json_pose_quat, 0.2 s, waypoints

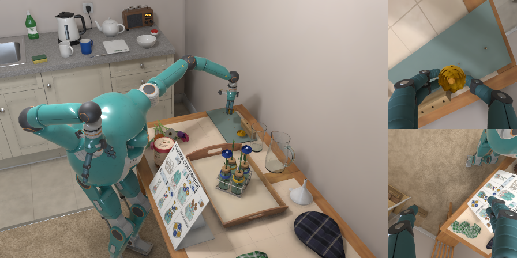R 283 -428 505, 0 0 -100, 0 100 0, 126, tips 0 -75 146, 12 74 147, -12 74 147. L 348 721 104, 1 0 -100, -21 98 0, 43, tips 0 30 145, 12 -30 146, -12 -29 146. Base. Camera 1044 -1218 1454, -35 72 -59, 89 46 2
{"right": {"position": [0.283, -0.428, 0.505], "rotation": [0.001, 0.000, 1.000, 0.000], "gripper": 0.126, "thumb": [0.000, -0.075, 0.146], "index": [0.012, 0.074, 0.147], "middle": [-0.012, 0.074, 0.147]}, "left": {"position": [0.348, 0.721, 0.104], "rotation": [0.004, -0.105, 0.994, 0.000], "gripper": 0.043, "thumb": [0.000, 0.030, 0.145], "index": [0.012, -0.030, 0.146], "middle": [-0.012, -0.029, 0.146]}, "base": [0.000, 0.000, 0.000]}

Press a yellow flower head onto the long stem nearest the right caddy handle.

{"left": {"position": [0.361, 0.696, 0.148], "rotation": [0.002, -0.105, 0.994, -0.001], "gripper": 0.028, "thumb": [0.000, 0.006, 0.136], "index": [0.012, -0.010, 0.141], "middle": [-0.012, -0.010, 0.141]}}
